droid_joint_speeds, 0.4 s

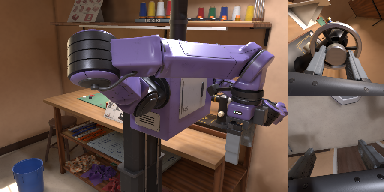R joints 151 58 49 129 -27 -102 90, 368 -211 1154, 0 0 -100, 0 100 0, 94. L joints 59 4 -77 85 61 -102 -6, 103 619 1005, -100 0 0, 0 76 65, 45. Torso joints 824. Base. Camera 519 -765 1445, -61 74 -29, 77 63 1

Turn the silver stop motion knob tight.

[0.01, 0.00, 0.00, 0.00, 0.00, -0.01, 0.00, 0.00, 0.25, 0.06, 0.23, 0.02, -0.38, 0.14, -1.71, 0.63, -0.001, 0.000, 0.000, 0.000]
